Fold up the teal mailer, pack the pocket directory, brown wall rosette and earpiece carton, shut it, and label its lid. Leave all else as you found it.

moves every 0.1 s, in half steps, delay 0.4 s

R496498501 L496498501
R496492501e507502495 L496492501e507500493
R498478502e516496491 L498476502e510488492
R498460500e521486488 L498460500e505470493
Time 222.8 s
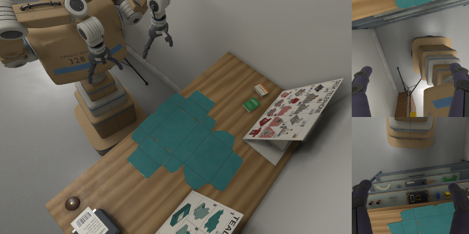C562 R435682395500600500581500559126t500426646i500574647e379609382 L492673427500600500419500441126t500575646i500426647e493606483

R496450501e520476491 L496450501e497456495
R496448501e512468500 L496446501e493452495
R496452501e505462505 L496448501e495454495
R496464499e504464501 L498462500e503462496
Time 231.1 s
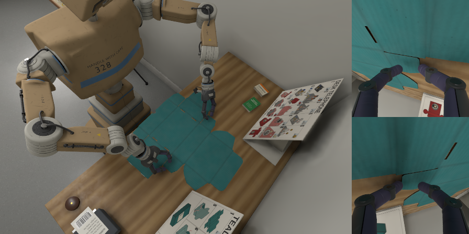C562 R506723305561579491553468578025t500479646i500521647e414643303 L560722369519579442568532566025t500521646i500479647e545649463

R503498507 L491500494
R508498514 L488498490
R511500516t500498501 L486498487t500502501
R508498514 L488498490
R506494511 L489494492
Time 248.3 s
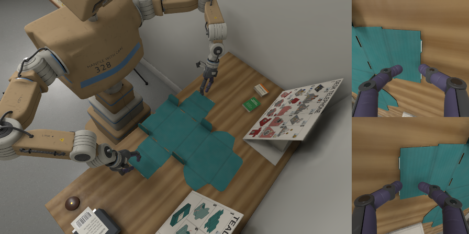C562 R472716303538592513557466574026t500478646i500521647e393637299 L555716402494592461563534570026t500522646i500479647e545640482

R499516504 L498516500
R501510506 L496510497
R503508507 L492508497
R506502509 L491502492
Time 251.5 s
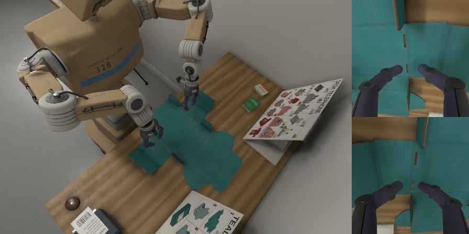C562 R495712330523597495563490577025t500479646i500521647e429628318 L534712376509597479564510576025t500521646i500479647e533630442

R452470449512498492500 L543470557490502508500
R449482444512498490500 L544482557488502510500
R451496444514498488500 L543492555486502512500
R454514443517498487500 L540502550485502514500
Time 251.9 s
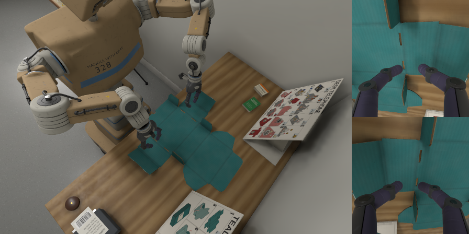C562 R491707325525597497562486577025t500479646i500521647e424626315 L537707380507597476564514575026t500521646i500479647e536628447

R461526448515498486500 L531498540486502512500
R479534472510498492500 L521484528488502510500
R496534499 L512468521490502510500
R504520509 L506474511
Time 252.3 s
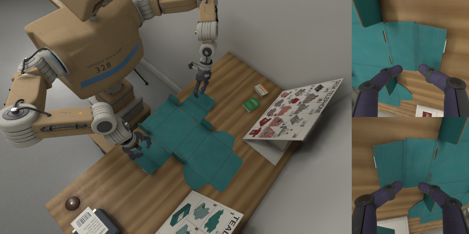C562 R481706312534594509559471576025t500479646i500521647e403629303 L547705392498594465563528572026t500521646i500479647e543631470

R503504507 L501488504498500502500
hold
hold
R491492494507500493500 L481484472508474510500t500506500i500494500
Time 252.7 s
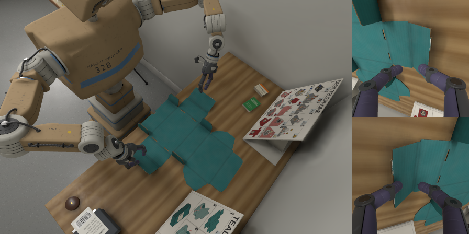C562 R479712309537592513557466575025t500479646i500521647e398635300 L551701397492591459562537569026t500521646i500479647e544632479

R484486485515498486500 L463474445517450519500t500518500i500482500
R478488476517498483500 L453478433518438522500t500524500i500476500
R476492475517498483500 L458490441516438523500
R477498480519498483500 L464502453516438525500
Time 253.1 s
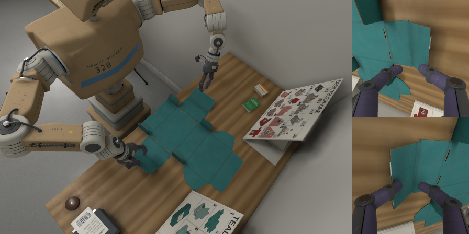C562 R478712309539591515557464574025t500479646i500521647e397635300 L550700395492591460557537573027t500522646i500478647e543631476

R479504482519498485500 L467510459515438527500
R484510485517498485500 L468514462513440527500e481504440
R490514490515498484500 L468516462511440526500i500499500e480506443
R496516501510498490500 L470516462511438526500e480514443
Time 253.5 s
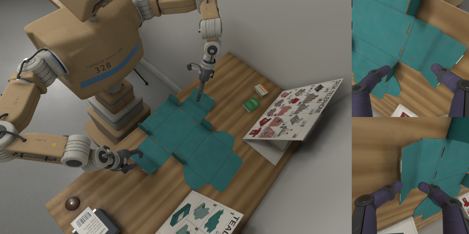C562 R474710304549583527550448569025t500479646i500521647e386641297 L541698382492595468512532594073t500545646i500456647e540629458

R506514511 L468518464513438529500e479516447
R513512519 L470520464513440527500e477516449
R512512521 L472520466512442525500e478524451
R511512518 L471526468510452522500e483532458
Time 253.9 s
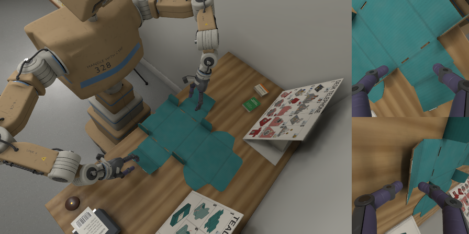C562 R472713302556575537544436564025t500479646i500521647e381646297 L535701373486595473465521591075t500546646i500455647e536631446

R511510516 L475534471505466515500e484530465
R508506514 L476544475502480509500e485534469
L478550478e487540471
L479554480e487546471
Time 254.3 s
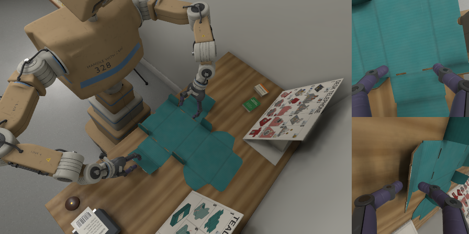C562 R475716305556574537543436563025t500479646i500521647e382647296 L529706366480595475432505573075t500546646i500455647e533634439

L482552485e486540477
L489540492
L496526499
L499520504
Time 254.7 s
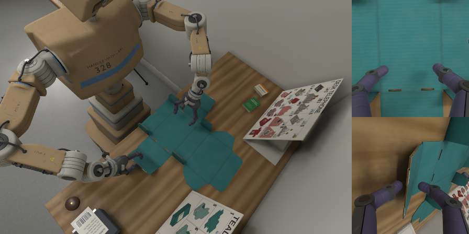C562 R476718306556574537543436563025t500479646i500521647e384648296 L524717360477594474423499564075t500546646i500455647e530643431

L499520506
hold
Li500498501
hold
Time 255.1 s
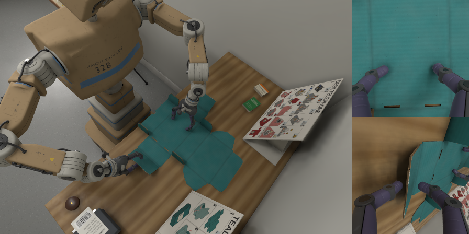C562 R476718306556574537543436564025t500479646i500521647e384648296 L523723358478594473423500564074t500546646i500455646e529647430

hold
Rt500504500i500495500 Li500497501
Li500497502
Rt500504500i500495500 Li500496502
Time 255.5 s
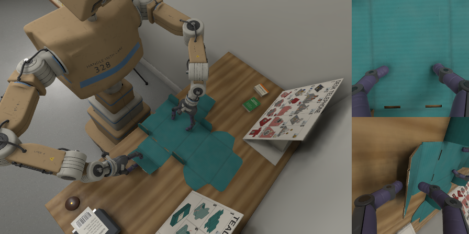C562 R476718306556574537543436563025t500479646i500521647e384649296 L523723358478594473423500564075t500547646i500456646e529647430

Rt500504500i500494500
Rt500504500i500495500
Rt500504500i500494500 Li500495502
Rt500504500i500494499 Lt500500501
Rt500504501i500494500
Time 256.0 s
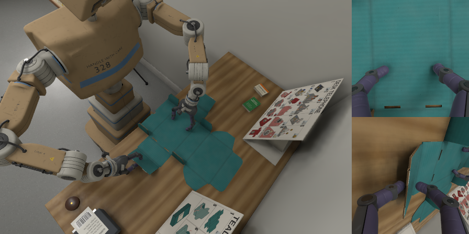C562 R476718306556574537543436563015t500484646i500515647e384649296 L523723358478594473423501564075t500547646i500456646e529647430

Rt500504500i500495500 Li500494502
Rt500505500i500495500
Rt500503498i500496498 Li500493501
Rt500507496i500489494
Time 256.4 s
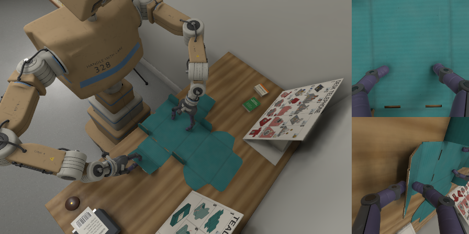C562 R476718306556574537543436563004t500488646i500509646e384649296 L523723358478594472423501564074t500547646i500456646e530647430

Rt500512494i500483490 Li500492501
Rt500513494i500481490
Ri500482491
Li500491501
hold
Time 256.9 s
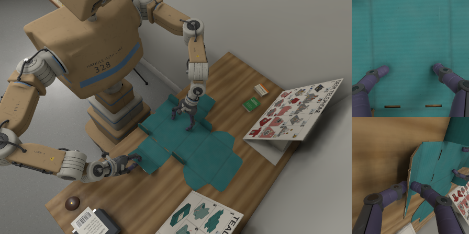C562 R476718306556574537543436563000t500490646i500506646e384649296 L523723358478594472423501564074t500547646i500456647e529647430

hold
R503486505490502508500
R506474509479504516500e528458505 Li500490501
R513460517472504517500
R518450524472504517500 L499520506
R524442533470506517500 Lt500500499i500489501
R531440540468506517500
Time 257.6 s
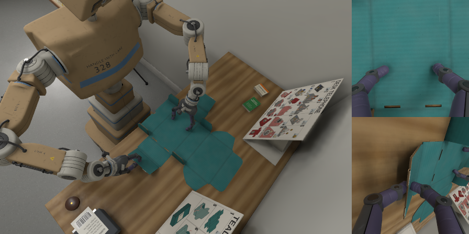C562 R476717307553578533546440566000t500491645i500506646e387645297 L523723358478594473423501564074t500546646i500455647e529647430

R540442550467506514500
R544448557467506514500 Li500488501
R548456562467506514500e605434570 Lt500500501
R550466562469506515500e607442585
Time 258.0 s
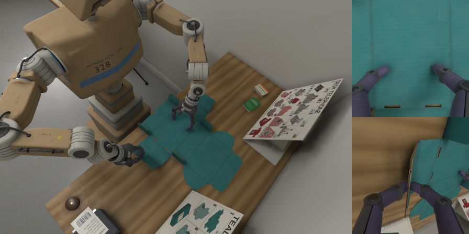C562 R480707311544589513555461574000t500491645i500506646e397633300 L523723358478594472423501564075t500547646i500456646e530647430

R550478562472506511500e602458590 Li500487500
R549486564474506507500e589468593
R543492557484502501500t500510495i500481489e563476579
R534496545491500494500e536488549 Li500486501
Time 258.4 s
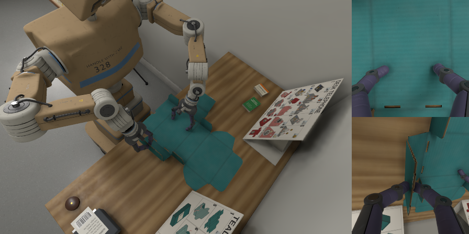C562 R488698321536593493560482578000t500492645i500506646e412622310 L523723358479594472423501564075t500547645i500456646e530647430

R526498535498500491500e522498526
R523502531499498492500e517504517
R512502521t500509497
R504500509500500498500 Li500485501
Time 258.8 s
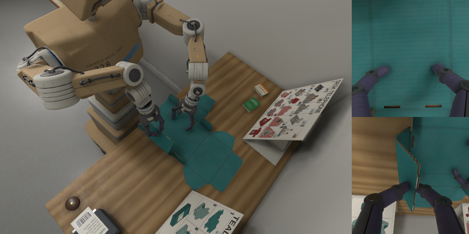C562 R498695333531592475564500577000t500493645i500507647e431614330 L523723358478593472423501564075t500546646i500455646e529647430

R500500502 Li500485500
hold
R494500499t500506498i500484492
R474502487t500502499i500494497 Li500484500
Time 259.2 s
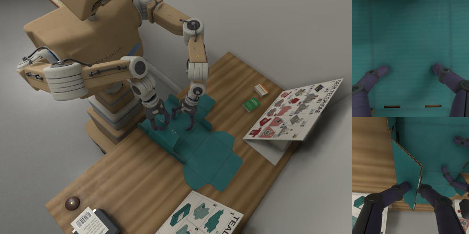C562 R502695338535590474563498577000t500493644i500508647e434614333 L523723358478594472423501564075t500546646i500455647e529647430

R451504477501500504500t500499500i500501500
R435506476503500507500t500496500i500503500 L499520506504500499500
R432504483502500509500t500495500i500504499
R429510509499502508500t500485501i500513499 L499520506t500501501i500484500
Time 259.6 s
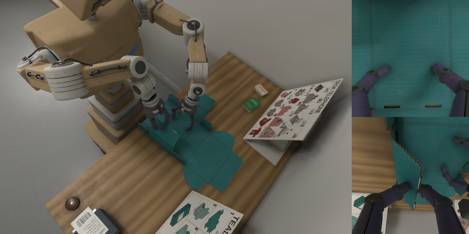C562 R502695338535590473564498577000t500493645i500508647e433614331 L523723358478593472423501564075t500546646i500455647e529647430

R430516540492502509500t500484500i500511499e500476524
R433524565488502510500t500486500e522468557
R442532573488504508500t500497500i500502500e540480570
R461538556491502504500t500504501 L499520504502500500500i500486499
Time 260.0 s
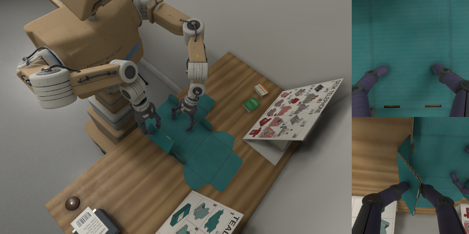C562 R491697334532591474564500577006t500489645i500511648e427613325 L523723358479594473423501564076t500546646i500453647e529647430

R482544533496500501500 Lt500503500
R493546515498500498500 Li500488499
R496544509498500498500t500501500 Lt500497500i500503501
R497526506498500498500 Lt500490499i500516500
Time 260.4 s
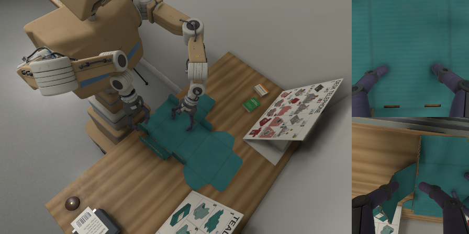C562 R476703346526591466565509575031t500474646i500521647e432609337 L523723358478594473423501564076t500545646i500453647e529647430

R497508504 Lt500483498i500527498
Lt500481498i500528498
Lt500486499i500525498
Lt500496501i500512500
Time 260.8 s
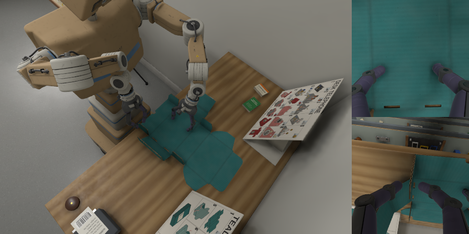C562 R474711349527590465565510575026t500478646i500521647e437614339 L523723358478594473423501564080t500546646i500449646e529647429

L499518506t500501501i500500501
R500498500 Lt500504502i500494502
R500500498 Lt500505501i500491502
Lt500506501i500490502
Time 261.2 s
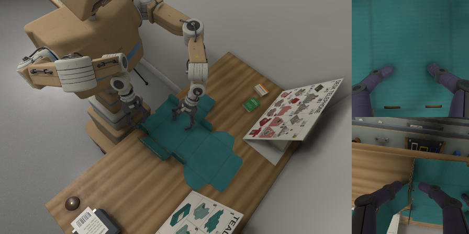C562 R474713350527589464565510575026t500478646i500521647e438615340 L523724358478594473423500564051t500536645i500469645e529647429

Lt500507501i500489502
Lt500508501i500488502
Li500487502
Rt500505500i500495500
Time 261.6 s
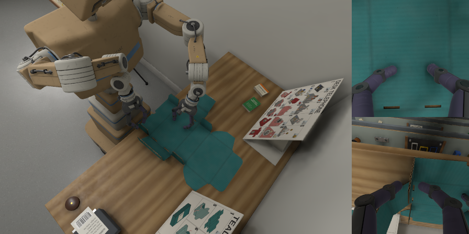C562 R474713349527589464565510575026t500478646i500521647e438615339 L523724358477594473423500564050t500536645i500470645e529647429

Lt500509501i500486502
Rt500505500i500494500
Rt500505500i500494500
Rt500505500i500494500
Rt500505500i500494500
Rt500505500i500494500 Li500487502
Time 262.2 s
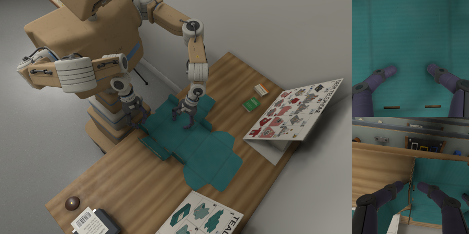C562 R474713349527589464565510575020t500482646i500518647e438615339 L523724358478594473423500564051t500537645i500469645e529647429

Rt500505500i500494500
Rt500505500i500494500
Rt500501499i500497499
Rt500509495i500486492
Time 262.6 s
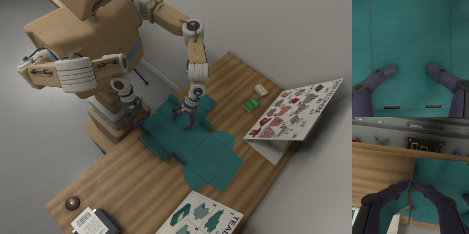C562 R474713349527589464565510575006t500488646i500511647e438615339 L523724358478594473423500564052t500537645i500468645e529647429

Rt500517490i500474484
Rt500523486i500468478
R498496502t500522487
Ri500469480
hold
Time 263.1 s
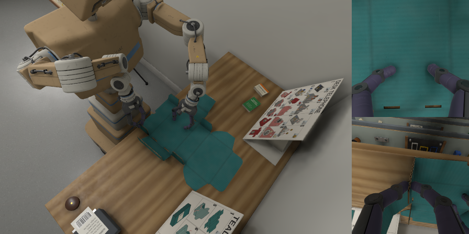C562 R474713349527589465565510575000t500491646i500507647e438615339 L523724358478594473423500564053t500537645i500468645e529647429

hold
R505488497502500502500
R512482490505500507500
R522478482506502509500
R527478476507502507500
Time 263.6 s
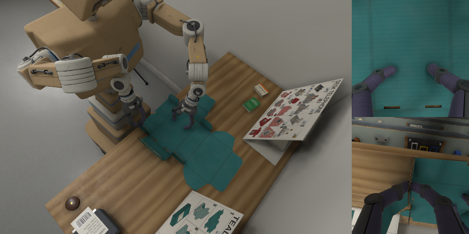C562 R475713349527589465565510575000t500492645i500506646e438615339 L523724358478594473423500564053t500537645i500468645e529647429

R532484471507500507500
R536490470508500510500
R536494470508502510500
R536496470506502509500
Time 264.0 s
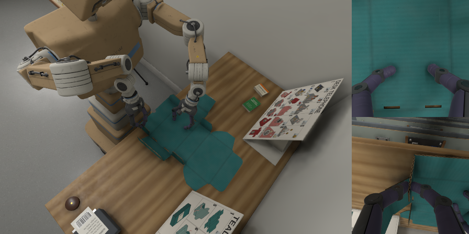C562 R478710347523592468565510575000t500492645i500506646e436614336 L523724358478594473423500564053t500537645i500467645e529647429

R538502472507500507500
R538512470507500507500e517518507
R534520472
R527526474
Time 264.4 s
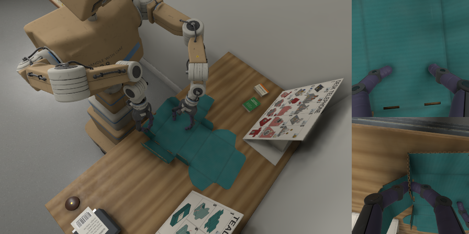C562 R485709340514596475565510575000t500493645i500506646e435617333 L523724358478594473423501563061t500538645i500461645e529647429

R520530479
R515532484500500500500
R510532492
R505528497
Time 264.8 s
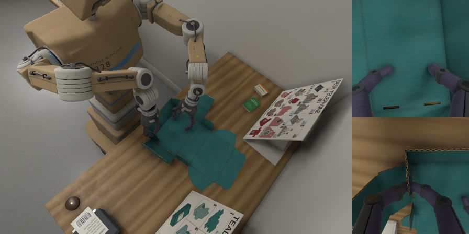C562 R492710335511597478564510576000t500492645i500505645e438619334 L523724358478594472423501563061t500538645i500461645e529648429

R498522502
R493518503
hold
hold
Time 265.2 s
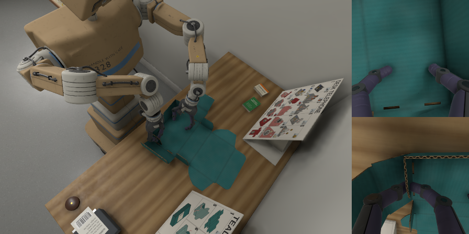C562 R496712332511597478565510576000t500492645i500504644e440622334 L523724358478594473423501563061t500539645i500462645e529647429

hold
R495520503
R498524500
R500524500
R500524500
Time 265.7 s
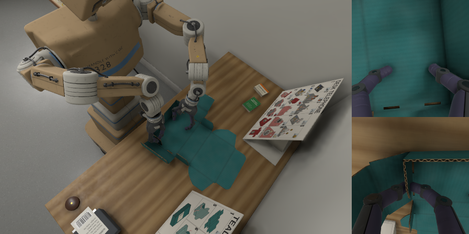C562 R496713331512597478565510576000t500492645i500504644e440622334 L523724358478594473423501563061t500539645i500462645e529647430

R498522502
R495520503
R495518503
hold
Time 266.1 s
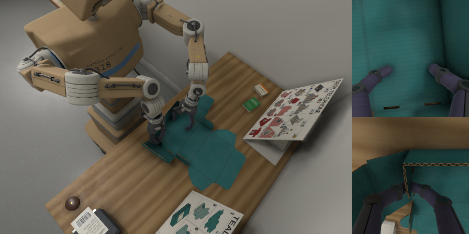C562 R498715330511597478565510576000t500492645i500504644e441624335 L523724358478594473423501563061t500539645i500462645e529647430

hold
R498498500500500500500
hold
hold
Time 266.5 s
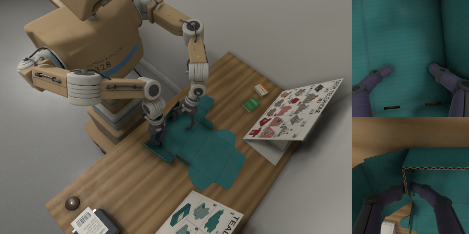C562 R498715330511597478565510576000t500492645i500504644e442625335 L523724357478594473423500564061t500539645i500462645e529647429

L497518508
R500498500500500500500
hold
hold
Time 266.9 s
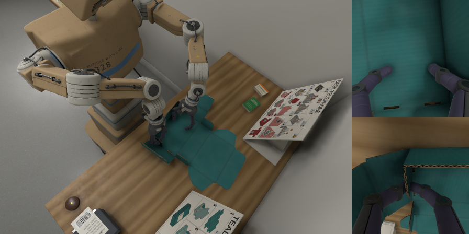C562 R498715330511597478565510576000t500491645i500504644e441624335 L523724358478594473423500563061t500539645i500461645e529647429

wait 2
Rt500512495i500484492 L497514508502502500500
R500500502t500499500i500501500 L497512508
R495498505498500500500t500497500i500503500
R492496509t500496499i500504500
R490488510t500490500i500512501
R493472505498498500500t500489500i500514501
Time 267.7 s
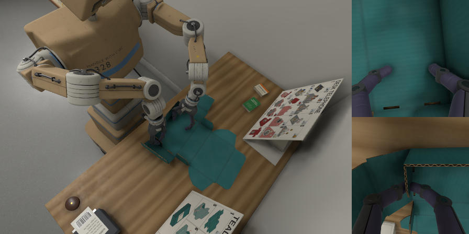C562 R498714330511597478565510576000t500490646i500505645e441624335 L523724358478594473423500564062t500540645i500461645e529647430

R510446490495492493500t500493501
R529430473490488486500i500506501
R549442456485488481500
R565464447484492479500i500501501
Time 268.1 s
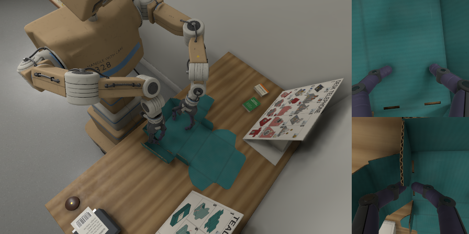C562 R497712331511597477564510576017t500481646i500514645e440622335 L523724358478594473423500564062t500540645i500461645e529647430

R576488443482496478500
R577506445484498479500
R567520453485498481500
R549528464490498486500
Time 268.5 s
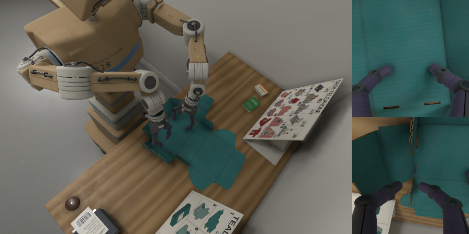C562 R505701324523593472559510580025t500479646i500520646e438618335 L523724358478594473423500564063t500541645i500461645e529647430

R535534478494500491500e521554498
R523536484e517554497
R516540489e519550506
R512536492e515546505
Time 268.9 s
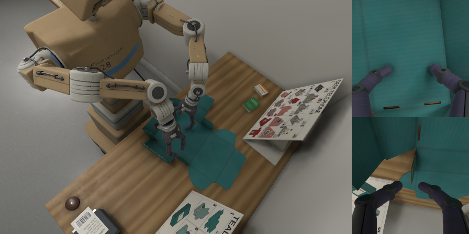C562 R521704312536586463559510580026t500479646i500521647e444627337 L523724358478594473423500564063t500541645i500461645e529647430

R505522497
hold
R500498502
hold
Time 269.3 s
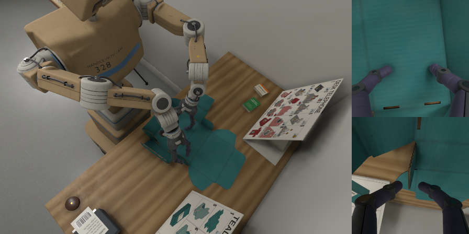C562 R526712309537584461560510579026t500479646i500521647e447636338 L523724358478594473423500564063t500541645i500461645e529647430

hold
hold
hold
R496498501
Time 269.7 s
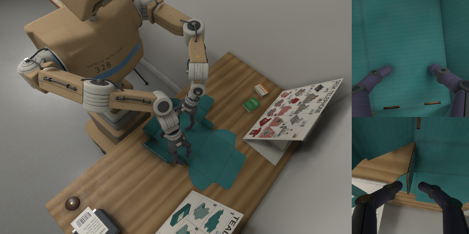C562 R526713309537584461560510579026t500479646i500521647e448638338 L523724358478594473423500564063t500541645i500461645e529647430

hold
R496498501
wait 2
Rt500505500i500495500 L497514506
L497516506
Rt500505500i500495500
Rt500505500i500495500
Rt500505500i500495500
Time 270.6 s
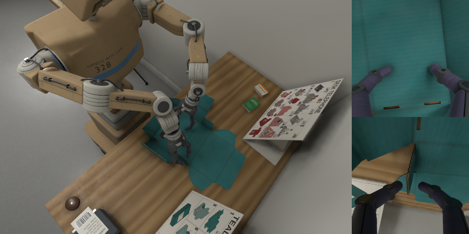C562 R526713309537584461560510579026t500479646i500521647e448637337 L523724358478594473423500564063t500541645i500461645e529647430

Rt500505500i500495500
Rt500505500i500494500
Rt500505500i500494500
Rt500505500i500494500
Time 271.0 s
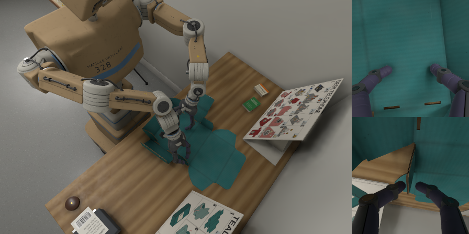C562 R526713309537584461560510579015t500485646i500516647e448638337 L523724358478594473423500564063t500541645i500461645e529647430

Rt500502499i500497499
Rt500510495i500485492
Rt500518490i500473484
Rt500522487i500468479
